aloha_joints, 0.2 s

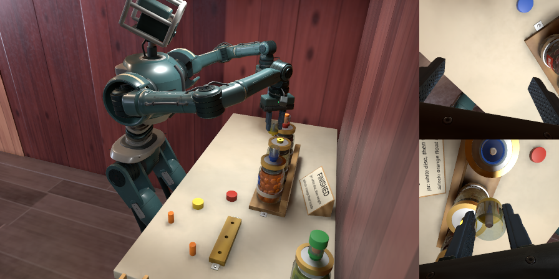R joints 100 9 -86 67 -83 99 116, 522 -10 287, 0 0 -100, -83 -56 0, 35. L joints 96 74 -80 106 97 -105 -107, 404 380 278, -1 0 -100, 64 -77 0, 110. Torso joints 398. Base. Camera 653 -1095 791, -29 83 -47, 94 34 2
[1.683, 1.297, -1.402, 1.858, 1.687, -1.831, -1.874, 1.00, 1.739, 0.151, -1.499, 1.172, -1.450, 1.723, 2.019, 0.32, 0.398, 0.000, 0.000, 0.000]

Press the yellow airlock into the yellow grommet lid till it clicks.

[1.683, 1.297, -1.402, 1.858, 1.685, -1.833, -1.877, 1.00, 1.718, -0.014, -1.518, 0.976, -1.476, 1.688, 1.981, 0.24, 0.398, 0.000, 0.000, 0.000]
